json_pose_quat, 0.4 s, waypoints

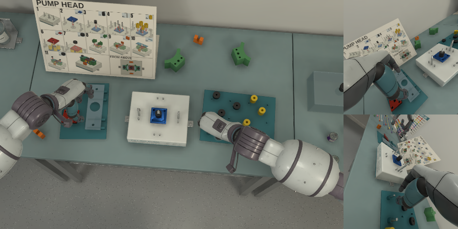R 671 -94 76, 28 -3 -96, 50 86 13, 7, tips 21 39 154, 24 77 155, 8 54 93. L 683 337 154, -5 -20 -98, -97 24 0, 43, tips 21 -15 153, 21 -101 154, 8 -55 93. Base. Camera 250 21 1437, 32 2 -95, 8 -100 1
{"right": {"position": [0.671, -0.094, 0.076], "rotation": [0.142, 0.267, 0.953, 0.026], "gripper": 0.007, "thumb": [0.021, 0.039, 0.154], "index": [0.024, 0.077, 0.155], "middle": [0.008, 0.054, 0.093]}, "left": {"position": [0.683, 0.337, 0.154], "rotation": [0.081, 0.613, -0.783, 0.065], "gripper": 0.043, "thumb": [0.021, -0.015, 0.153], "index": [0.021, -0.101, 0.154], "middle": [0.008, -0.055, 0.093]}, "base": [0.000, 0.000, 0.000]}

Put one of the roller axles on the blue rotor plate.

{"right": {"position": [0.668, -0.091, 0.047], "rotation": [0.140, 0.267, 0.953, 0.026], "gripper": 0.006, "thumb": [0.022, 0.039, 0.154], "index": [0.024, 0.078, 0.155]}, "left": {"position": [0.683, 0.336, 0.154], "thumb": [0.021, -0.014, 0.153]}, "base": [0.000, 0.000, -0.001]}
